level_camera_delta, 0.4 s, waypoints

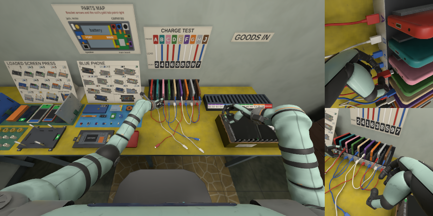R 284 426 281, -57 82 1, 3 0 100, 14, tips 14 21 91, 14 58 92, 5 37 62. L 15 556 502, 79 -3 62, 1 -100 -5, 2, tips 14 -28 90, 17 -48 93, 6 -38 52. Base. Head 0 49. Camera 1442, 0 79 62, 100 0 0

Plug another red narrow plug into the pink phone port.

R500500500500500500501t500500500i500500500m500501500 L500498505499507490498t501493497i501509495m500500500 B500500500
